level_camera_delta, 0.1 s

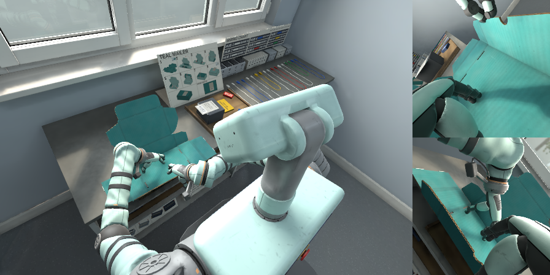R -12 724 400, -3 100 7, -75 -7 66, 81, tips 13 -10 103, 18 88 105, 3 89 105. L -127 804 501, -3 100 7, -80 2 -60, 81, tips 13 8 102, 18 -89 104, 3 -90 105. Base. Camera 1537, 11 75 66, 99 -14 0

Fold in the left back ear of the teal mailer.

R493510507485519496500t500500500i500502500m500500500 L499508498498501501489t499498500i500500500m503510502
